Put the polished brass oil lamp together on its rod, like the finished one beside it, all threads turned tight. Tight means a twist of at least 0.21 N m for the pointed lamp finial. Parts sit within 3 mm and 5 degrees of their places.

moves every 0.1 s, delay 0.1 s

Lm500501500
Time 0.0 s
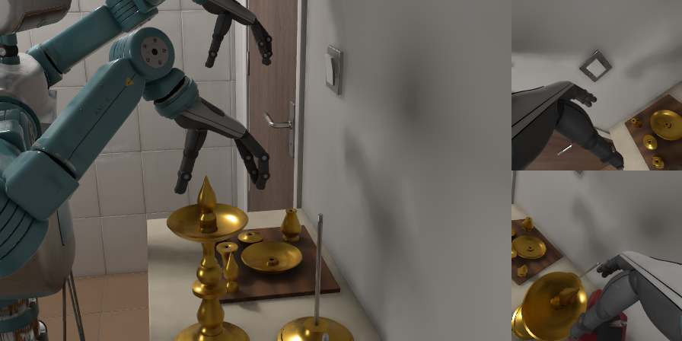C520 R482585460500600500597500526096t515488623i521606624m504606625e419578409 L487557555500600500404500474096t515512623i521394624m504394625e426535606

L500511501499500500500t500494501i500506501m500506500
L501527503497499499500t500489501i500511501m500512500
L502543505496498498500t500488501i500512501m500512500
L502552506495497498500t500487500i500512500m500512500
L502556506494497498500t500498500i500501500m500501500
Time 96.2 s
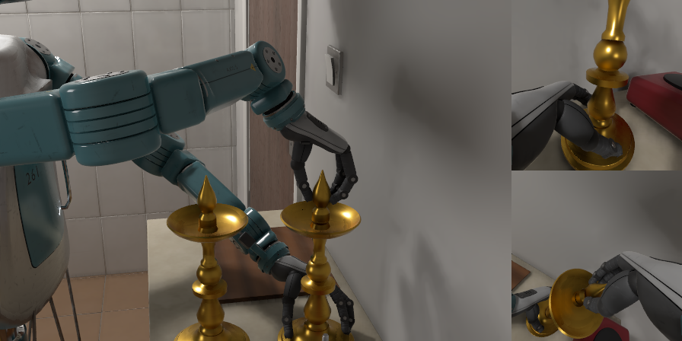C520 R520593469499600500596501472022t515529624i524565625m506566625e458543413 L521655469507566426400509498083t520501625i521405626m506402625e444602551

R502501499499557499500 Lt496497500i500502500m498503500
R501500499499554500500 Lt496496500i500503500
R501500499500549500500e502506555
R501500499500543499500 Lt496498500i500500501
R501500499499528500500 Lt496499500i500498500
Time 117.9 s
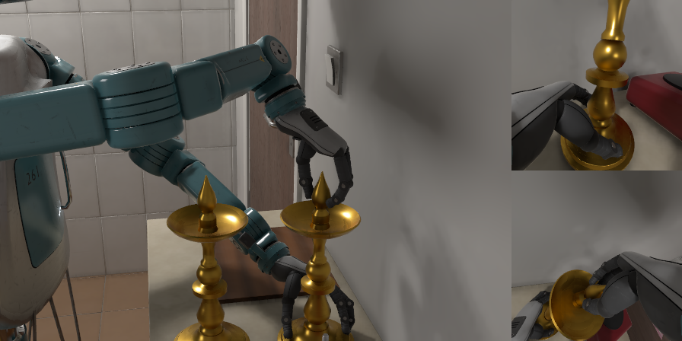C520 R520593469500600499592500462030t515525624i524569625m506570625e460545418 L521655469507566426400509498083t519501625i521404626m506402625e444602551

R499501500501449501500t500495500
R500501500501449501500i500503500e489508461
R500500499501449501500m501501500
R500500499500449501500
R501501499501450501500
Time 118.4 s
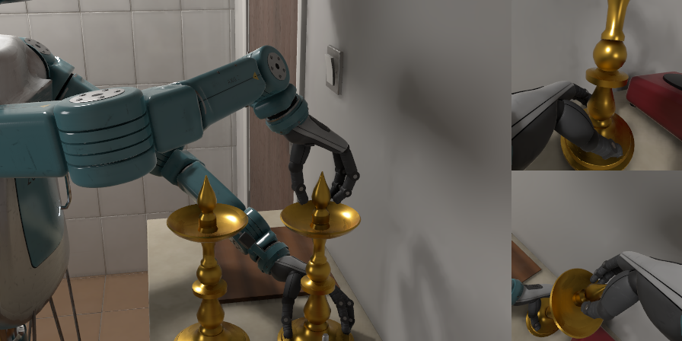C520 R520593469500600498586501550038t515520624i524573625m507574625e455550400 L521655469507566426400509498083t519501625i521404626m506402625e444602551

R501500499501451501500
R501500499501451500500
R501501499500450500500
R501501499500453500500
R501501500500457500500
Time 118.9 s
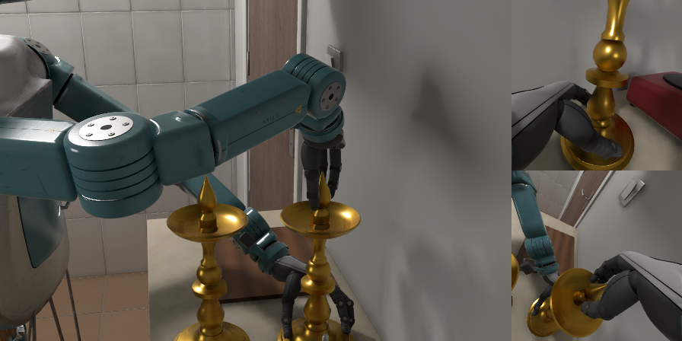C520 R520593468500600499519501598038t515520624i524573625m507574625e458557407 L521655469507566426400509498083t519502625i521404626m506402625e444602551

R501501500500463500500
R501501500500477500500
R501500500
hold
hold
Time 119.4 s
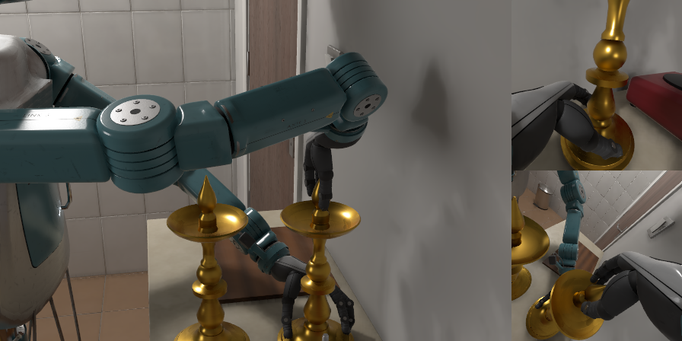C520 R520593468500600500491500600038t515520624i524573625m507574625e461556420 L521655469507566426400509498083t519502625i521404626m506402625e444602551

Rt500501500m500499500
R501500500500502500500t500506500i500495500m500493500
R500500500500504499500t500512500i500489500m500488500
R500501500500507499500t500511500i500489500m500489500e498500485
R501501499500512500500t500502499i499500500m500499499
R501501499500526500500t501509497i499500499m499496497
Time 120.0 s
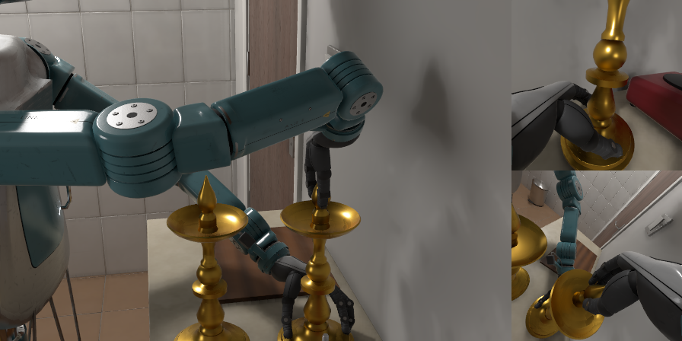C520 R520593469501600499499501600024t514526625i524564626m507566627e460556415 L521655469507566426400509498083t519502625i521404626m506402625e444602551

R501502499500540500500t503517495i499497498m499493496
R500500500501546500500t503518494i499493497m499491496e486492461
R500500501501548500500t503518494i499490497m500489496
R500500502501548500500t502517495
R500500501501548500500
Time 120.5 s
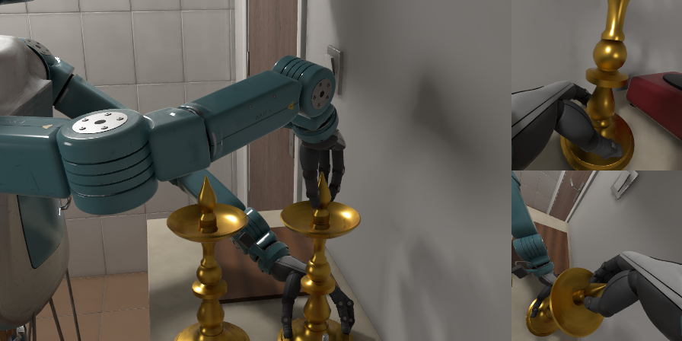C520 R520593468500600499566501575022t515529623i524566624m507566625e455552399 L521655469507566426400509498083t519501625i521404626m506402625e444602552

R500500501501549500500t502518495e503493508
R500500502501553500500
R500500502501556500500
R501500501500557500500
R501500501500557500500e512489549
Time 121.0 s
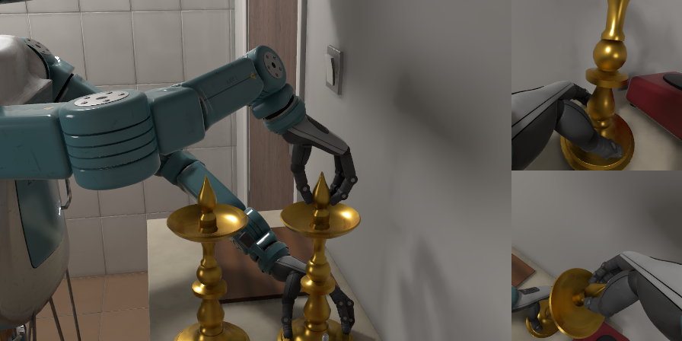C520 R520593469500600500598500482022t514529624i524566625m507566625e458548410 L521655469507566426400509498084t519502625i521404626m506402625e444602551

R501500501499558500500
R502500501499557500500e506497559
R501500500500552500500
R501500500500547500500
R501500500499537501500
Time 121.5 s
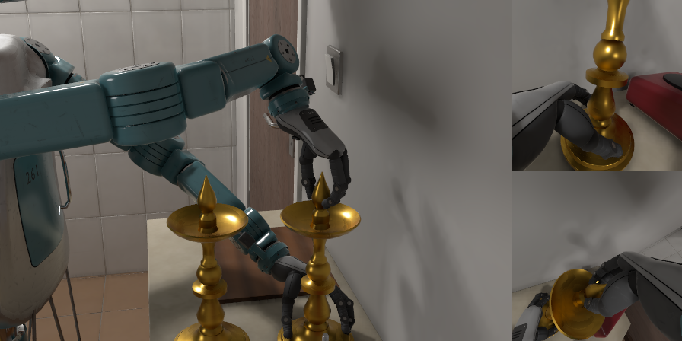C520 R521593469501600500550500413022t514529624i524565624m507566625e461548437 L521655469507566425400509498083t519501625i521404626m506402625e444602551

R500500500499520501500
R500500500500507500500
Rt505519494i498492498
hold
Rt504515495i499494498m499492497
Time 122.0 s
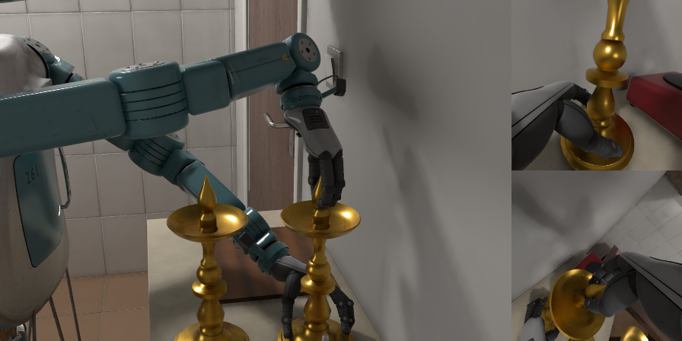C520 R521593469501600500526499403022t514529624i524565625m507566625e460549444 L521655469507566426400509498083t519501625i521404626m506401625e444602551

R500500500500498501500t501506499i500497499m500497499
R500500500500495501500t499499500i501500500m500501500
R500500500500481501500t499499500i500501500
R500500500500465501500t499499500i500502500m500502500e502492456
R499500500500454501500t500498500i500502500m500502500
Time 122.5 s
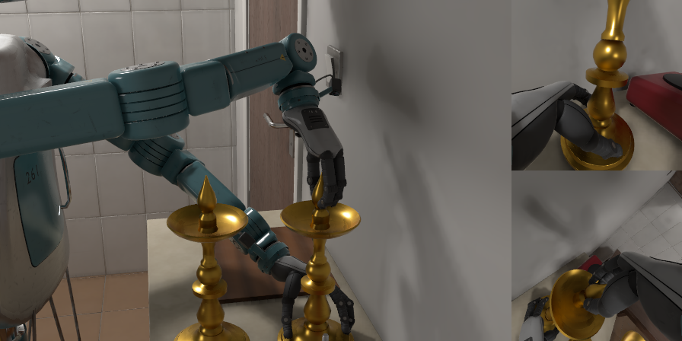C520 R521593469501600499544499410026t514526624i524566625m507568625e461547435 L521655469507566425400509498083t519501625i521404626m506402625e444602551

R498500500500451501500t500495500i500505500m500505500
R499500500500450501500t501494500e493497448
R499501500500449501500t501496500i500504500
R499501500500449501500
R499501499500449501500e489507461
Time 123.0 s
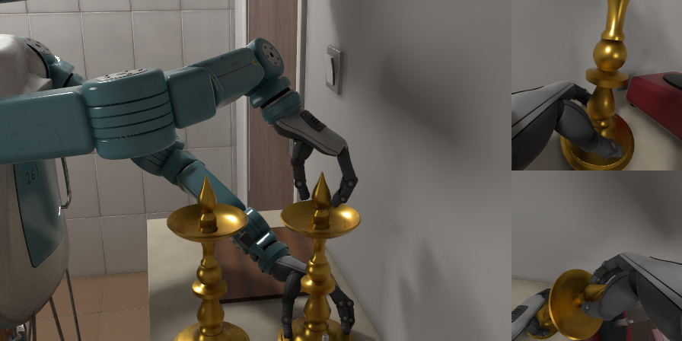C520 R520593469501600499599499487037t514521624i524572625m507573625e458547409 L521655469507566426400509498083t519501625i521404626m506402625e444602551

R500500499501450501500
R500500499501450501500
R501501499500450501500i500501500
R502501500500451500500
R502501500500452500500t501500500
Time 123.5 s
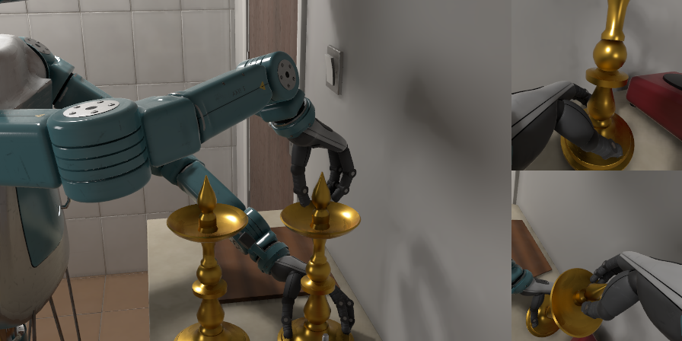C520 R520593469500600499578501563037t514521624i524573625m507573625e455553399 L521655469507566426400509498083t519502625i521404626m506402625e444602551

R501501499500452500500
R501500500500453500500
R501501500500455500500
R501501500500460500500
R500501500500475500500
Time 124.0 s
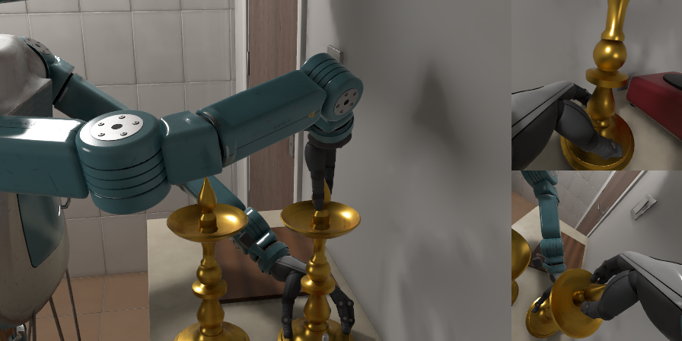C520 R520593468500600500506500600038t515521624i524573625m507573625e461557416 L521655469507566426400509498084t519502625i521404626m506402625e444602551

hold
hold
hold
hold
R502500500499502500500t500505500i499495500m500494500
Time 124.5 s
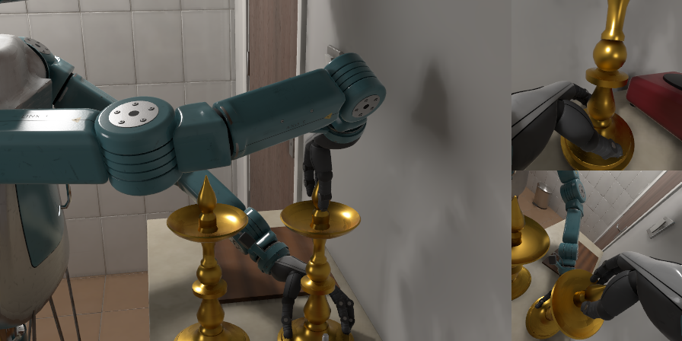C520 R520593469500600500491500600038t515521624i524573625m507573625e461557419 L521655469507566426400509498084t519502625i521404626m506402625e444602551

R502499500499504500500t500511500i499490500m500489500
R501499500500506500500t500511500i500489500m500488500
R501500499500511500500t500506500i500494500m500494499e496501482
R501501499500526500500t500504499i500501500m500497498
R500501499500540500500t501512497i499497499m499493497e488497456
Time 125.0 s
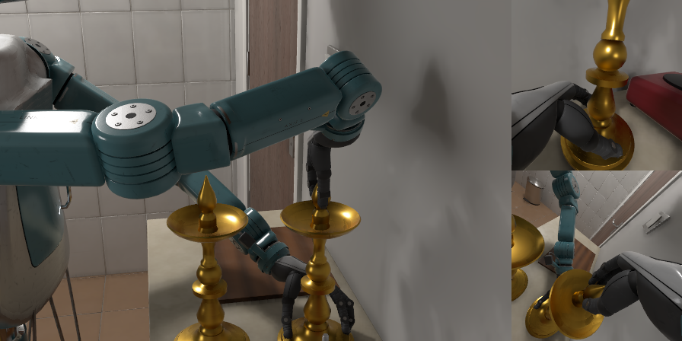C520 R520593469500600499505501600025t515526625i524565626m507566626e460557412 L521655469507566425400509498083t519502625i521404626m506402625e444602551

R500501499501547500500t502519494i498493498m499489496
R500501500501548500500t503521493i498491497m499488495
R500501501500548499500i499489497m499486495
R500501501500548499500
R500500501501550500500t502520494i499490497e501492505
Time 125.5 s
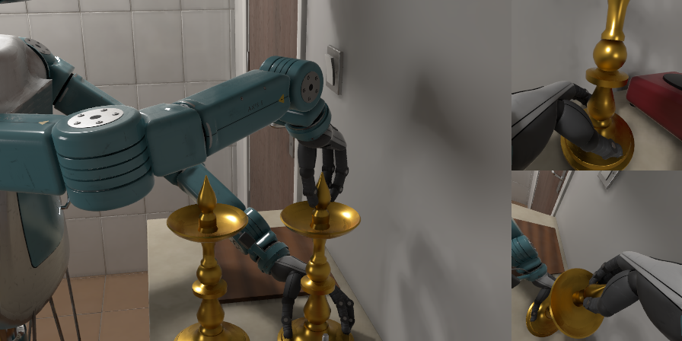C520 R520593469500600498578501563022t515528624i524565625m506566626e455551399 L521655469507566426400509498084t519502625i521404626m506402625e444602551

R500500501501553500500
R501501501500555500500
R501501501500557500500
R501501501500557500500e511490547
R501501501499557500500
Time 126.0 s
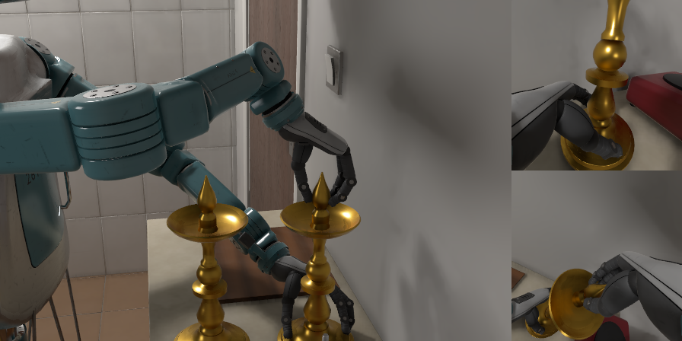C520 R520593469500600500596500472022t514528624i524565625m506565626e459547415 L521655469507566426400509498084t519502625i521404626m506402625e444602551

R501500501499557500500e506496559
R501500501499552500500
R501500501499547500500t504521493
R501501500500537500500
R500501500500520500500
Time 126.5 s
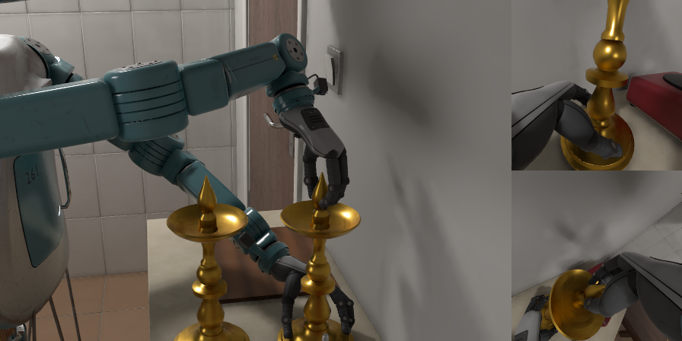C520 R521593469500600499536499407022t513528624i524565625m506565626e460548443 L521655469507566426400509498083t519501625i521404626m506402625e444602551

hold
hold
R501500501500498501500t504517495i498493498m500490496
R500500501500494500500t501506499i499497500m500496499
R500500500500479500500t500499500i500501500m500501500
